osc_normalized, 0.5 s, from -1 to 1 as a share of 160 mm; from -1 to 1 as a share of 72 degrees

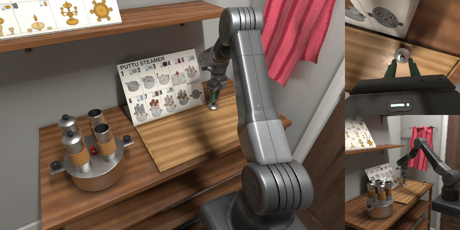R 662 -200 67, 0 0 -100, 45 -89 0, 32. Base. Camera -124 322 703, 73 -27 -63, -35 -94 -1

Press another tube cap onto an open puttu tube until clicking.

[0.001, 0.003, -0.049, 0.000, 0.000, 0.000, 0.41, 0.000, 0.000, 0.000]
